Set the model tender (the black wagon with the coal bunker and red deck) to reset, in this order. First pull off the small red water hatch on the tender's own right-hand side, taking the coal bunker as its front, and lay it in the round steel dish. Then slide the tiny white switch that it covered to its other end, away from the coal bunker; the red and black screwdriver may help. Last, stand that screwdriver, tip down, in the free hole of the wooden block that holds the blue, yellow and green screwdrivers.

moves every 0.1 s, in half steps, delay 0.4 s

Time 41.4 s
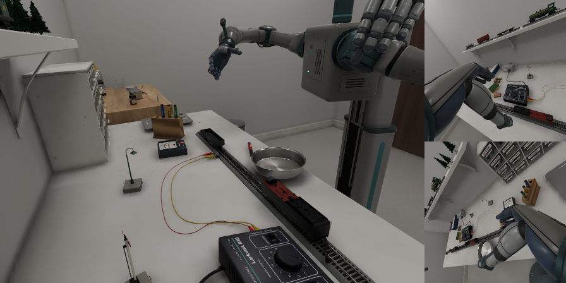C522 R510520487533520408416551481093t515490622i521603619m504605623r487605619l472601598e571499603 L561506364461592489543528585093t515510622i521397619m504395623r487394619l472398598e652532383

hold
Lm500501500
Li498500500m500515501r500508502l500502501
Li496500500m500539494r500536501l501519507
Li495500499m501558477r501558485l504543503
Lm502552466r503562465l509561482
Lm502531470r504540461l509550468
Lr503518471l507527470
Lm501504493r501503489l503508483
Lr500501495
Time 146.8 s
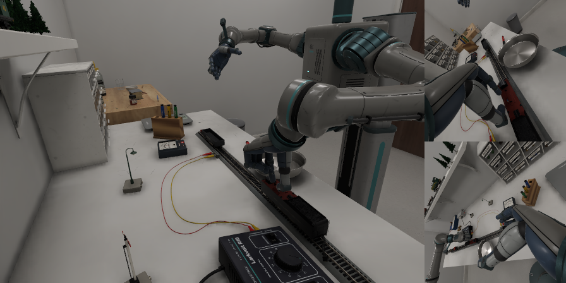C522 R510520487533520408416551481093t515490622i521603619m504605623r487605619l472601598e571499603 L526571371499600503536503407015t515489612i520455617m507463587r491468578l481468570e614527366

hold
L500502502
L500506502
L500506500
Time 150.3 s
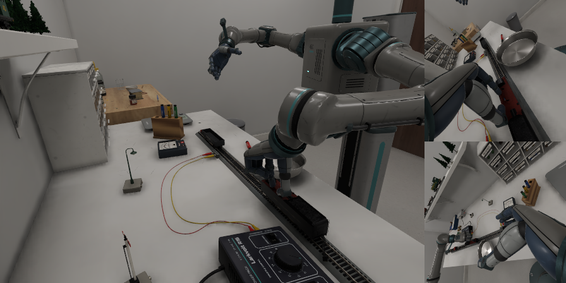C522 R510520487533520408416551481093t515490622i521603619m504605623r487605619l472601598e571499603 L526575371499600503536503407016t515489612i521453618m507463587r491468578l481468570e614528367

hold
hold
Li500501500
hold
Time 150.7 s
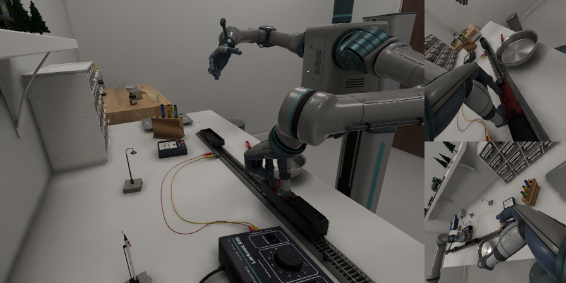C522 R510520487533520408416551481093t515490622i521603619m504605623r487605619l472601598e571499603 L526575371499600503536503407016t515489612i521453618m507463587r491468578l481468570e614528367

hold
hold
Li500499500
hold
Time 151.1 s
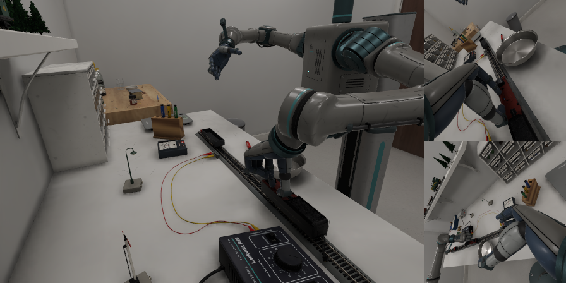C522 R510520487533520408416551481093t515490622i521603619m504605623r487605619l472601598e571499603 L526575371499600503536503407016t515489612i521454618m507463587r491468578l481468570e614528367

hold
Lt501496501
Lt499495501i500501500
hold
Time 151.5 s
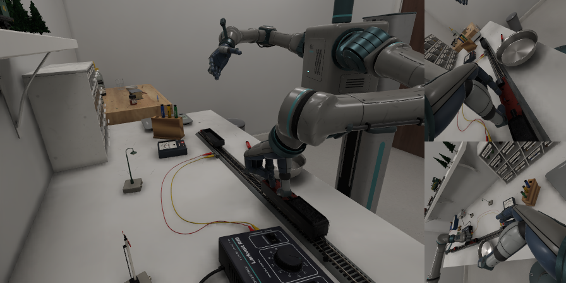C522 R510520487533520408416551481093t515490622i521603619m504605623r487605619l472601598e571499603 L526575371499600503536503407016t515489612i521454617m507463587r491468578l481468570e614528367

Lt498495500
Lt499495500
Lt499495500i500499500
Lt499495500i500499500
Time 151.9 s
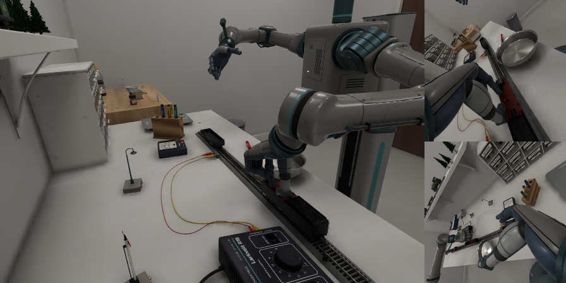C522 R510520487533520408416551481093t515490622i521603619m504605623r487605619l472601598e571499603 L526575371499600503536503407012t515486613i521453618m507463587r491468578l481468570e614528367

Lt500495500
Li500502499
Lt502496500
hold
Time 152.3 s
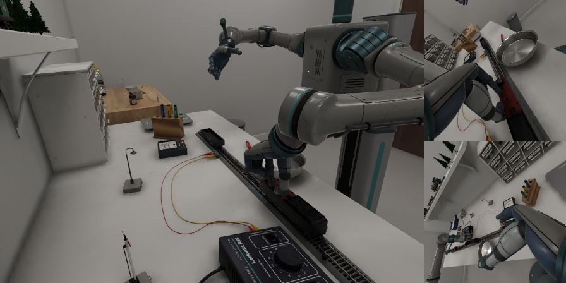C522 R510520487533520408416551481093t515490622i521603619m504605623r487605619l472601598e571499603 L526574371499600503536503407010t513482614i521451619m507463587r491468578l481468570e614528367

hold
L500504498
hold
hold
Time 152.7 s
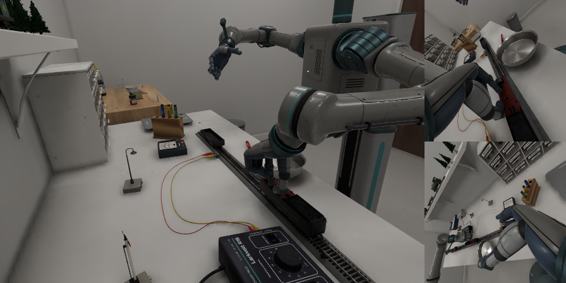C522 R510520487533520408416551481093t515490622i521603619m504605623r487605619l472601598e571499603 L526574371499600503536503407007t514478615i521449619m507463587r491468578l481468570e614528367

L500502500
hold
L500500500
hold
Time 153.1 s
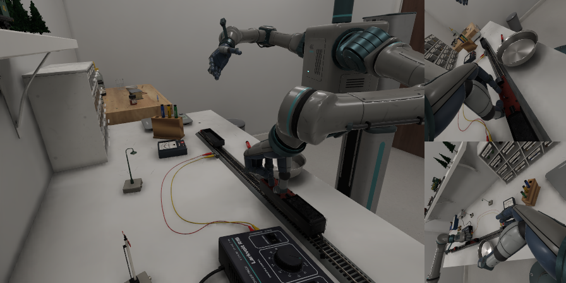C522 R510520487533520408416551481093t515490622i521603619m504605623r487605619l472601598e571499603 L526574371499600503536503407007t514478615i522449619m507463587r491468578l481468570e614528367

L500498500
L500496500
L500494500
L500494500
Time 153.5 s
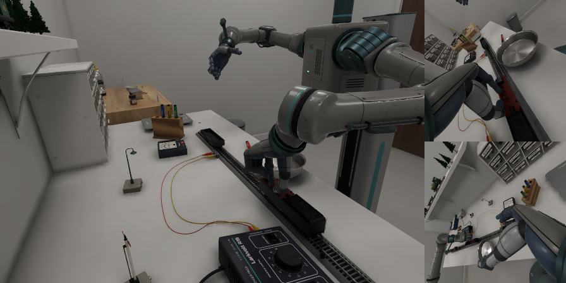C522 R510520487533520408416551481093t515490622i521603619m504605623r487605619l472601598e571499603 L526574371499600503536503407005t515477615i521451618m507463587r491468578l481468570e614528367

hold
hold
L493486495t501500499i500495502
L486476488t502500490i498479499
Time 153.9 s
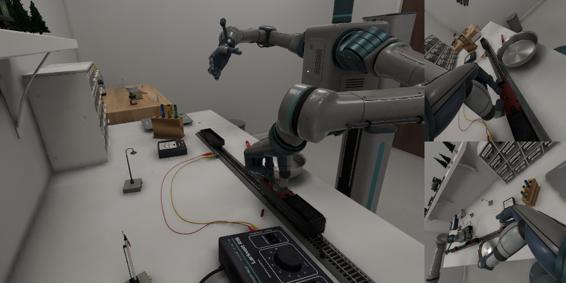C522 R510520487533520408416551481093t515490622i521603619m504605623r487605619l472601598e571499603 L526573371499600503536503407004t515477614i521453618m507463587r491468578l481468570e614528367

L479484481498502498500i495469487
L474498476496502499500i495475486
L474504476496502499500i497489488
L481506481t500500499i499498499
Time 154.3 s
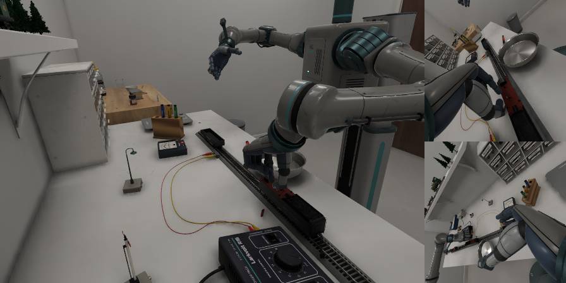C522 R510520487533520408416551481093t515490622i521603619m504605623r487605619l472601598e571499603 L525570369499600503536503407006t516476612i521447619m507463587r491468578l481468570e613526366

L490504490498500500500t501495499i500502501m500501499r500501498l501500499
Lt501500500i501505499m499500500r500500499l501500500
L500500500t500496499i501506496m500501499
Lt500491497i502513494m500501496r500501496l501501497
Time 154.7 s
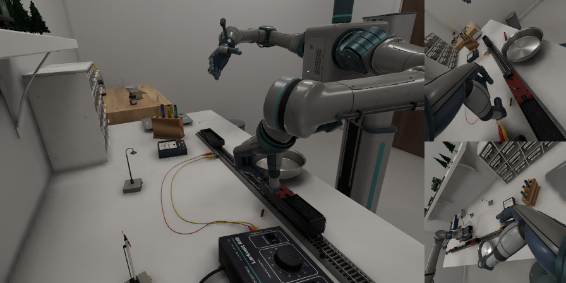C522 R510520487533520408416551482093t515490622i521603619m504605623r487605619l472601598e571499603 L520570365500600501535501406018t517477604i516423606m507463587r491468578l481468570e606518365

Lt499502500i500501500m500500501r500500501l500500501
Lr500500501
Lm500499503
Lt500503501
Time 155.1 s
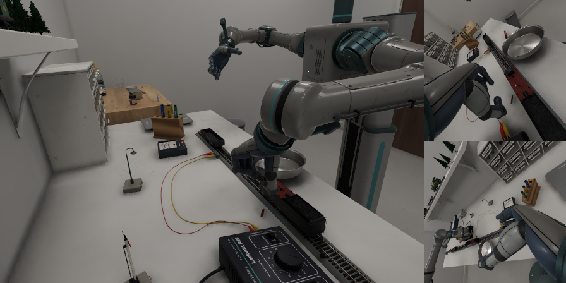C522 R510520487533520408416551481093t515490622i521603619m504605623r487605619l472601598e571499603 L520571364500600500535500406013t517474603i517428605m506464586r491468578l482468570e605518365

L500502500
L500512500500494500500
L502524500500490500500
L504532499500486500500
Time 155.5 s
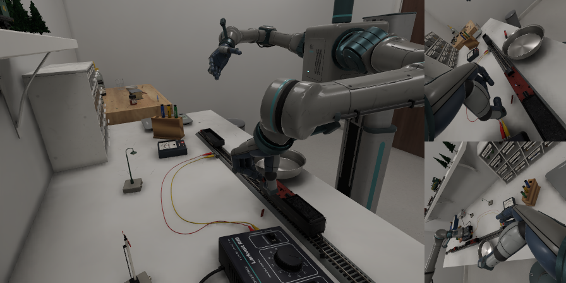C522 R510520487533520408416551481093t515490622i521603619m504605623r487605619l472601598e571499603 L520571364500600500535500406015t517476604i517429605m506464587r491469578l482468570e605518365

L504536497498484500500
L504536499498484500500
L504536499500484500500
L504532499500486500500
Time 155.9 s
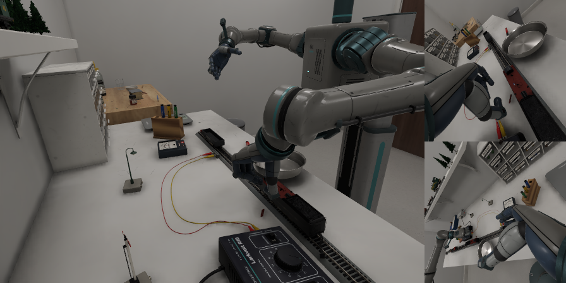C522 R510520487533520408416551481093t515490622i521603619m504605623r487605619l472601598e571499603 L520574364500600500540500408015t517476604i517428605m506464587r491469578l482468570e606519365

L502528500500488500500
L502522500500490500500
L502518498500492500500
hold
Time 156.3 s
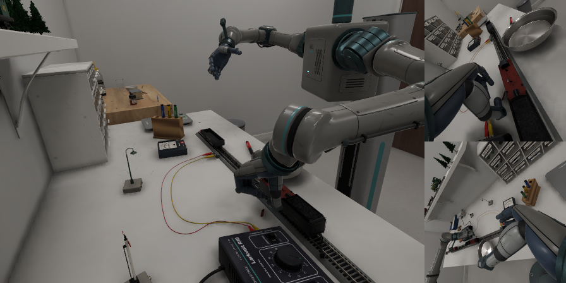C522 R510520487533520408416551481093t515490622i521603619m504605623r487605619l472601598e571499603 L521583364500600500552500414015t517476604i517428605m506464587r491469578l482468570e611525366

L500502500
hold
hold
hold
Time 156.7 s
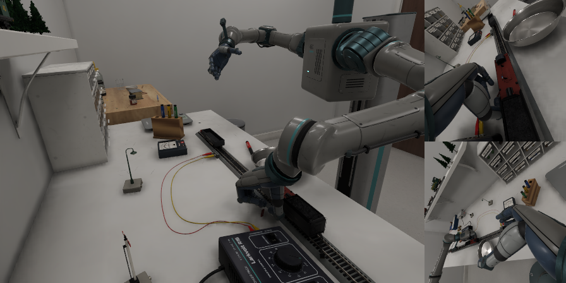C522 R510520487533520408416551481093t515490622i521603619m504605623r487605619l472601598e571499603 L521587364501600500557500417015t517476604i517428605m506464587r491469578l482468570e612527366

L500504500
L500508500500500502500
L500510500
L500510500
L500506500
L500506500
